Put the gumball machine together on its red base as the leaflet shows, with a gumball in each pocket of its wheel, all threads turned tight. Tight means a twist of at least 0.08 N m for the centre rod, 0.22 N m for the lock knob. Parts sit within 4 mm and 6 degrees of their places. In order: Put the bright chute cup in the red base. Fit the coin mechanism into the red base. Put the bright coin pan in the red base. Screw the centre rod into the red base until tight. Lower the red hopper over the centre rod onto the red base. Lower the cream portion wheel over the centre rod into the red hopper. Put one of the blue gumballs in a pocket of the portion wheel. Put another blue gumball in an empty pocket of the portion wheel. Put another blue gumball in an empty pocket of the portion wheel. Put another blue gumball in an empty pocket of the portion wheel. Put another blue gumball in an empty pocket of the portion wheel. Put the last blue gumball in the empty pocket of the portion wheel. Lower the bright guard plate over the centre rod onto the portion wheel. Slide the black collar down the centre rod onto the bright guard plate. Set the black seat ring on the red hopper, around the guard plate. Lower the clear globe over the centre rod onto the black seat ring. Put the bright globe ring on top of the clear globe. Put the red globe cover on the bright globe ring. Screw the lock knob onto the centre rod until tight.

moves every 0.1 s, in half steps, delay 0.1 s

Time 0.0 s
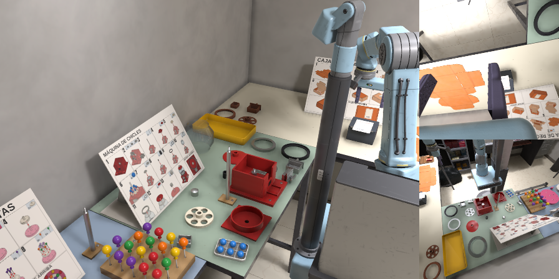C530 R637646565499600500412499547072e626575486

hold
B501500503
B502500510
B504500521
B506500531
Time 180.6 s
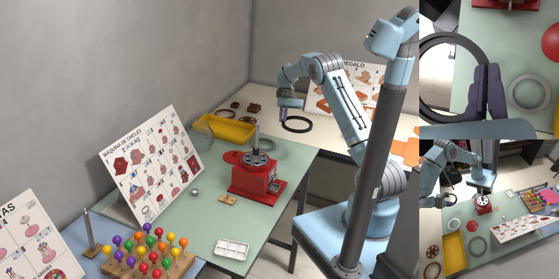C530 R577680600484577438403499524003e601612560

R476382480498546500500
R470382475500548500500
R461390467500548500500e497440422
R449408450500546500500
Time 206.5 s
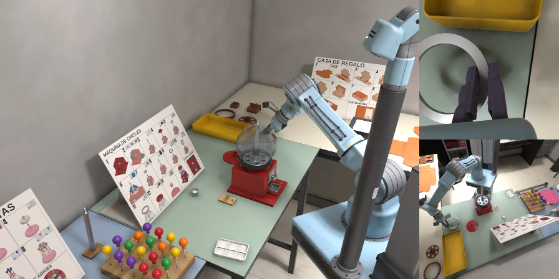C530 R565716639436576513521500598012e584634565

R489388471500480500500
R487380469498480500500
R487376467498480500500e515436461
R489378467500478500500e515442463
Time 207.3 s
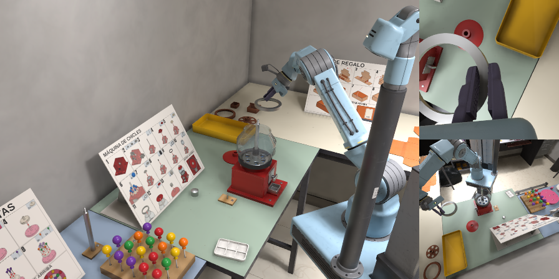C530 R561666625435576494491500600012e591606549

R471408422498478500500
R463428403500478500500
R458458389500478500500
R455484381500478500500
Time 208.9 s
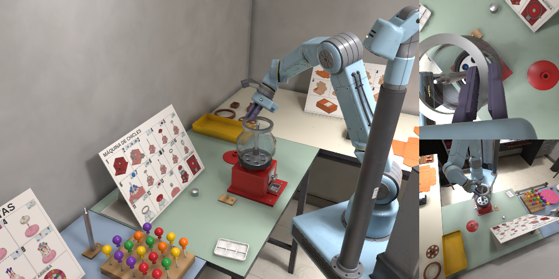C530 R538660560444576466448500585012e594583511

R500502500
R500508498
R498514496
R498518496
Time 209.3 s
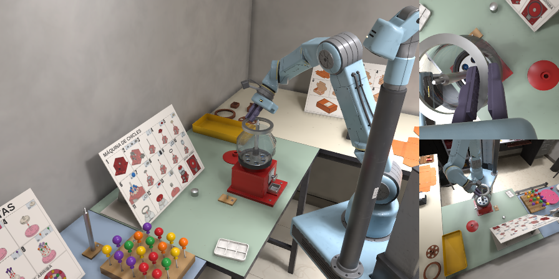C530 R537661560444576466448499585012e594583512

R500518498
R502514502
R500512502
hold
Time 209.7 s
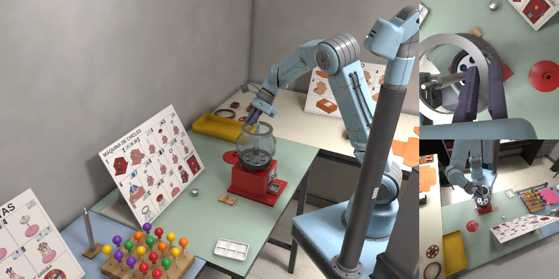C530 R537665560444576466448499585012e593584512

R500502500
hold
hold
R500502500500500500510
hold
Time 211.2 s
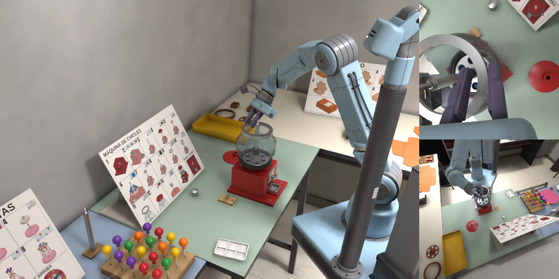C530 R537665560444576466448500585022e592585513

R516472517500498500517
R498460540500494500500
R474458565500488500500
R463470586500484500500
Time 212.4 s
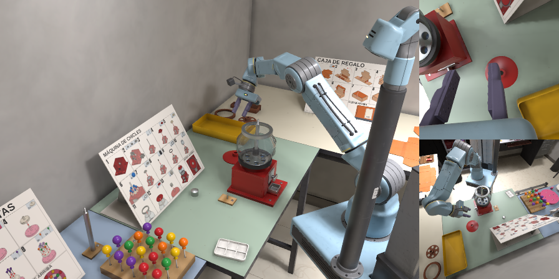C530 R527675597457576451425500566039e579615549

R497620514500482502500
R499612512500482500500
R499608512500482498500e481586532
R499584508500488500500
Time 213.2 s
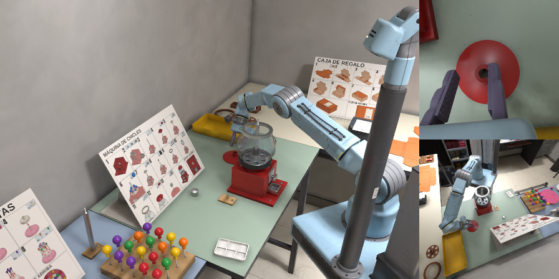C530 R527715602468575443413500548039e573645563

R500500500
hold
R500510500
R500526502
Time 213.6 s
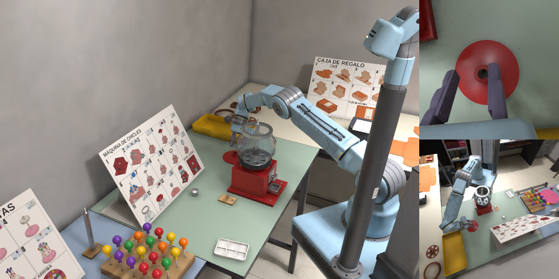C530 R527715602468575443412500548039e573645563

R500534502
R500534502
R502526500
R504518500502500500500
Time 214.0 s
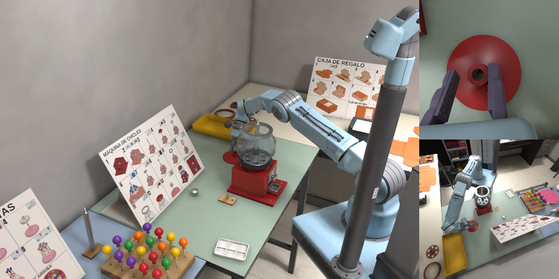C530 R527722602468575442412500548039e573649564

R502508500
R500502500
hold
R500500500500500500461
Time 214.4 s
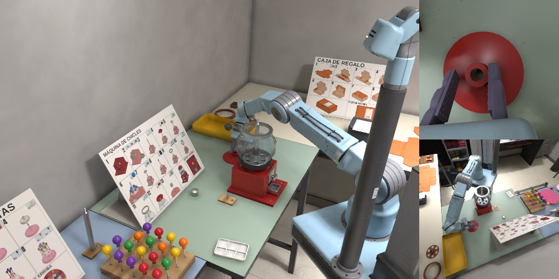C530 R527724602468576443412500548039e573650564

hold
hold
hold
hold
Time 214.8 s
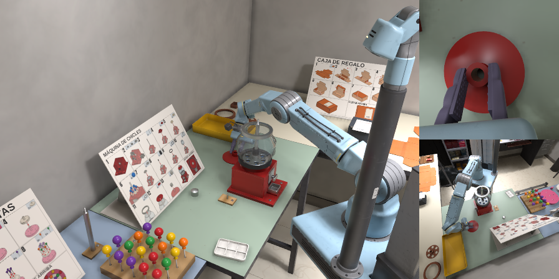C530 R527724602468576443412500548026e573650564

hold
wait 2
R500488500
R500476500
R500470498
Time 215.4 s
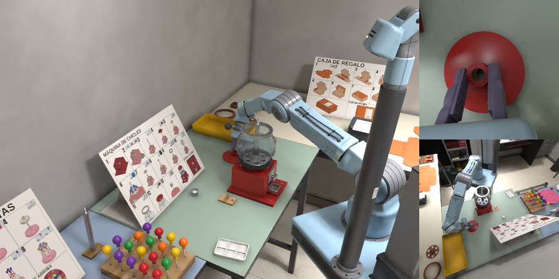C530 R527722602468576443412499548026e573650564

R500474500
R500482500
hold
hold
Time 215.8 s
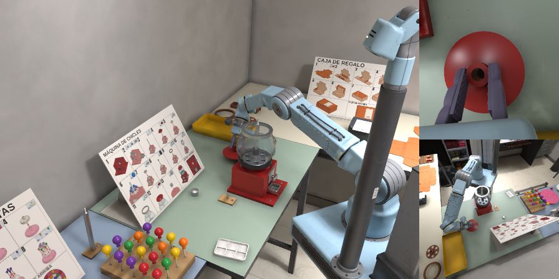C530 R527718602468576443412499548026e574646563

hold
R502480496
R503454492
R503424486
R504404482
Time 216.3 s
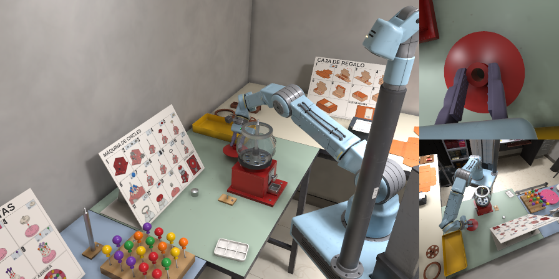C530 R527713601468576443412499548026e574642562

R504386480
R506380479e513428467
R504380478
R504376476498498500500
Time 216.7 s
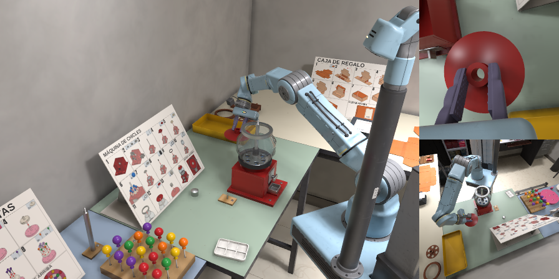C530 R528690597468576443412499548026e577626555

R508378475498486500500
R510386473500474500500
R509402469500466500500
R511416465498460500500
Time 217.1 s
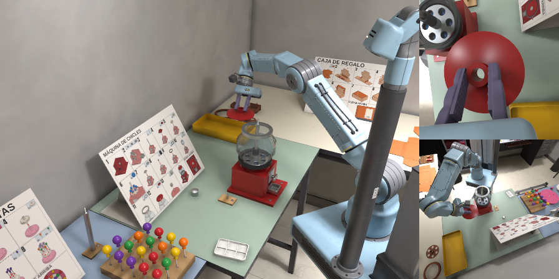C530 R530663591475576441408500539026e582615550

R514424455498456500500
R522432432500450500500
R528448409500444500500
R529476393500442500500e512436433
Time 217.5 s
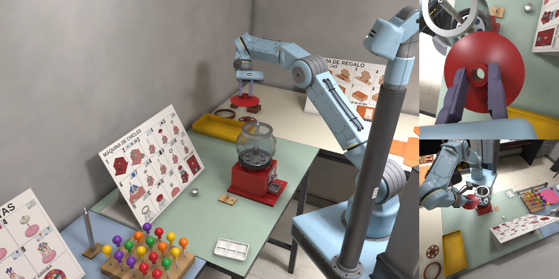C530 R534646580495576436400500507026e585609548

R530504389498442500500e509436423
R531518391498444498500
R528522407500450498500
R520520430500462500500
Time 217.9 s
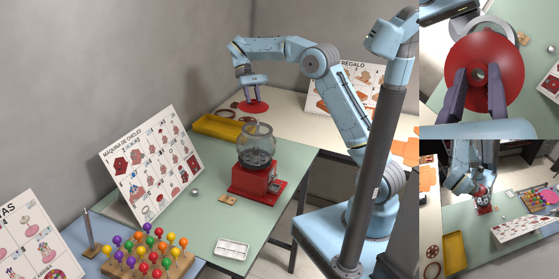C530 R540644557522576439406499465026e588596533

R514514457500476500500
R506508481
R502502496500496500500
hold
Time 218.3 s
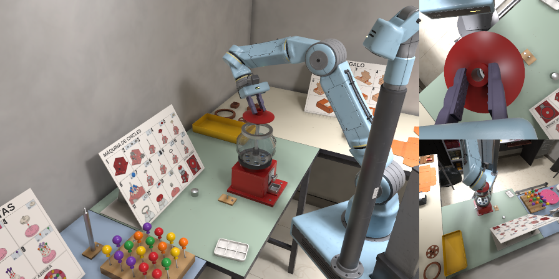C530 R544648546533576445415500448026e589591526

hold
R498508500
R498518500
R500522500
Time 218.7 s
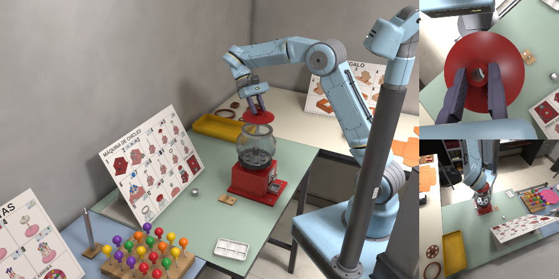C530 R544648546534576445415500447026e589591526

R500524500
R500524500
R500526500
R500524500
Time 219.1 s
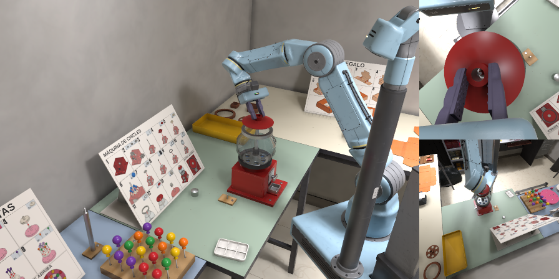C530 R544654546534576445415500447026e588592527

R500522500
R500518500
R500512500
R500506500
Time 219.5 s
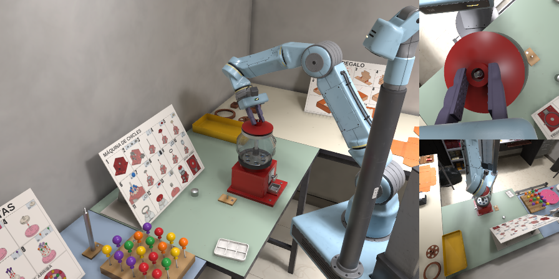C530 R544659546534576445415500447026e587593528

R500502500
hold
hold
R500500500500500500510
hold
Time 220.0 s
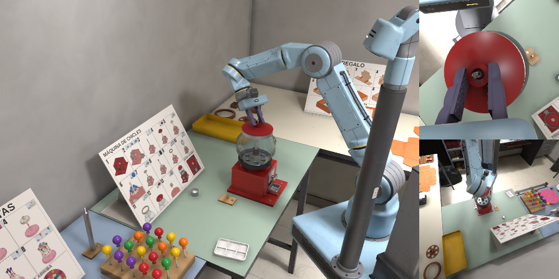C530 R544659546534576445415500447026e587593528

hold
hold
hold
R498500498
hold
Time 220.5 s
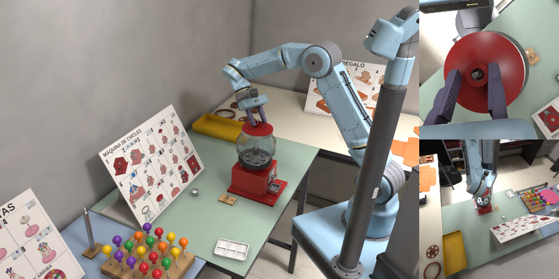C530 R543659546534576445415500447036e587593528

R498500498
hold
hold
hold
R493486511
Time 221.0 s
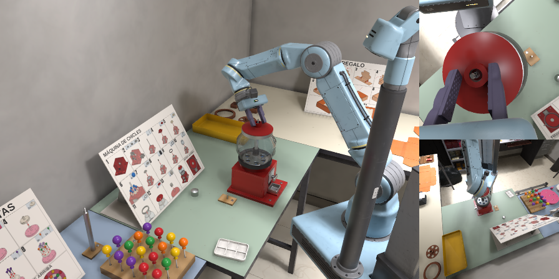C530 R543659546534576445415500447036e586593528

R486474519500500500505
R478468522500492500500
R469466517502480502500
R460480501504466504500
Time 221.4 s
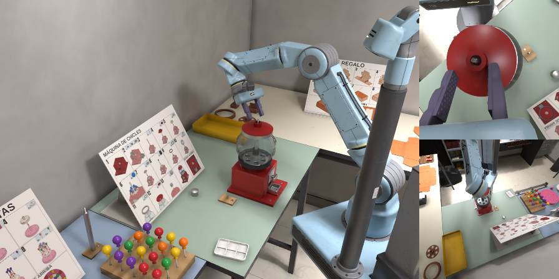C530 R539654550536577447417500444041e585596530

R453494486504454504500
R450500480504448504500
R450502480505446506500
R450502480503448506500
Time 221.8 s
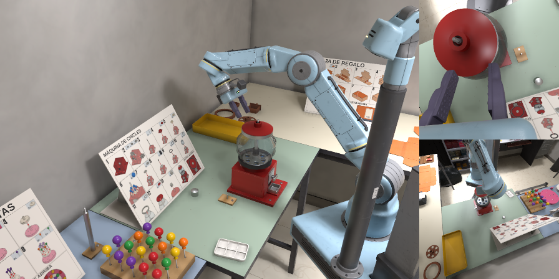C530 R529652547549580465442500419041e577601529

R448502480503446506500
R448504482503446508500
R450506482503448508500
R452518484501448506500
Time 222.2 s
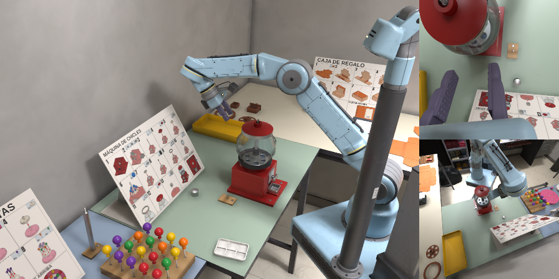C530 R518652543554583488480500402041e567606524

R457532486501448506500
R463542487501448508500
R469546491499446508500
R473550494497448508500
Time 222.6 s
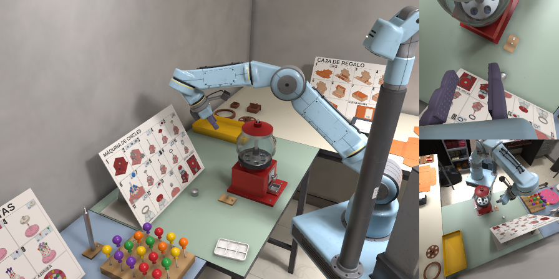C530 R509660540551586510520500402041e562609519

R475554494497448508500
R480556496497448508500
R482556496497448508500
R484556495497446506500e510500519
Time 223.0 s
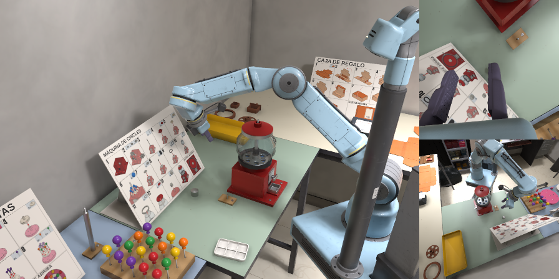C530 R503672539538588526557500418041e562609520

R484556495495446507500
R486558497495448507500
R488558497494448505500
R488558497492448505500
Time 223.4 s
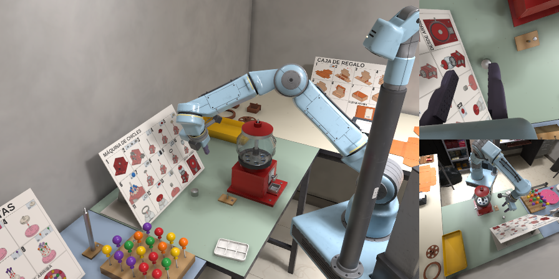C530 R500684538522591536586500448041e564609524

R486558497492452505500
R486568495496468502500
R485578493498486500500e475542518
R485590493e467554517
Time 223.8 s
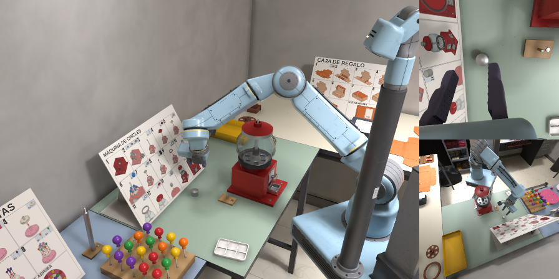C530 R496698537509592537597500475041e564613529

R485590493e465556509
R487574493e470546505
R492552497
R496524498
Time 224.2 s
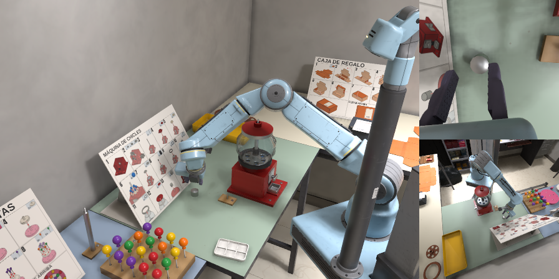C530 R493716536509593536597500476041e556624531

R500508498
hold
hold
R500514502
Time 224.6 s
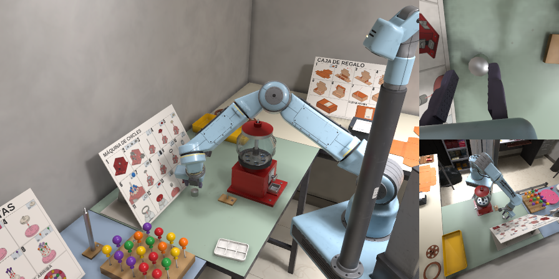C530 R493718536509593537597500476041e555626531

R500528502
R500536500
R500532500
R498524500500498502500
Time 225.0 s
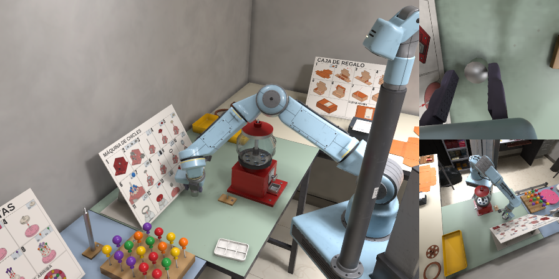C530 R493724536509593537597500476041e554629532

R496516500
R498506500500500500500
hold
hold
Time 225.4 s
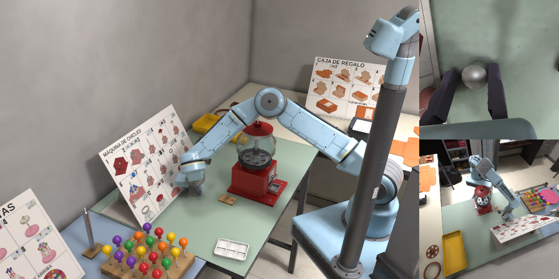C530 R493727536508593537597501476041e552632532

R500500500500500500460
hold
hold
hold
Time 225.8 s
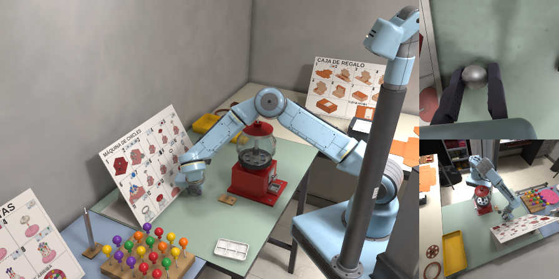C530 R493727536508593537597501476029e552632532

hold
hold
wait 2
R500488500
R500476500
